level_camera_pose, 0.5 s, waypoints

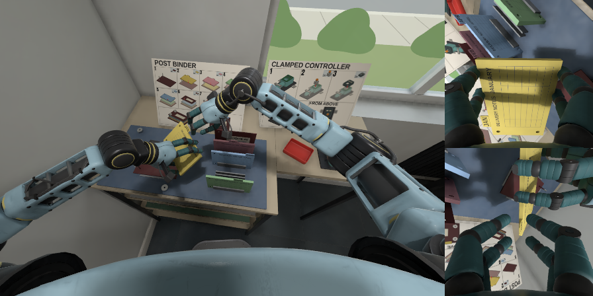R -83 420 357, -63 77 8, -71 -54 -46, 20, tips 19 -18 131, 19 18 131, -19 18 131, -19 -18 131. L -124 490 280, 49 79 36, -70 60 -37, 99, tips 19 57 131, 19 -58 131, -19 -58 132, -19 58 132. Base. Camera 650, 0 84 55, 100 0 0
R479605339437577508429446454020t500500500i500500500m500500500r500500500 L469623320549579536430560463099t500500500i500500500m500500500r500500500 B500500500

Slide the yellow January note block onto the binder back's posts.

R494610343467594495448478417020 L454630328517596522453527416084t500480502i500532502m500530502r500470502
